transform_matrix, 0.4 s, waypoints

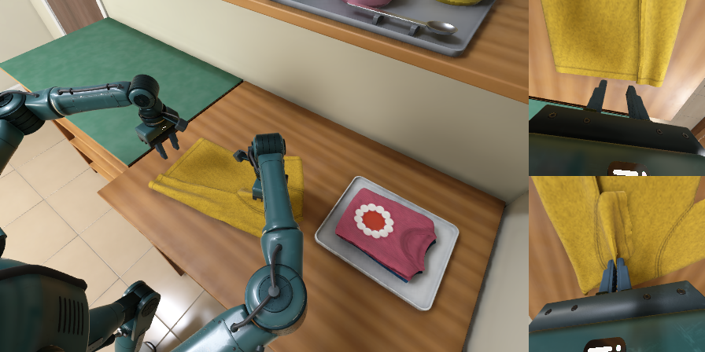R 578 -137 848, 1 -1 -100, 95 30 1, 4. L 522 191 880, 0 0 -100, -100 0 0, 35. Base. Camera 261 -371 1492, 47 37 -81, 61 -80 -1
right matrix: -0.304 0.953 0.009 0.578 0.953 0.304 -0.008 -0.137 -0.010 0.006 -1.000 0.848; gripper: 0.004
left matrix: 0.000 -1.000 0.002 0.522 -1.000 0.000 0.003 0.191 -0.003 -0.002 -1.000 0.880; gripper: 0.035
base: 0.000 0.000 0.000

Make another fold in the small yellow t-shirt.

right matrix: -0.216 0.915 0.341 0.462 0.976 0.215 0.039 -0.160 -0.037 0.341 -0.939 0.905; gripper: 0.000
left matrix: 0.000 -1.000 0.002 0.522 -1.000 0.000 0.004 0.191 -0.004 -0.002 -1.000 0.880
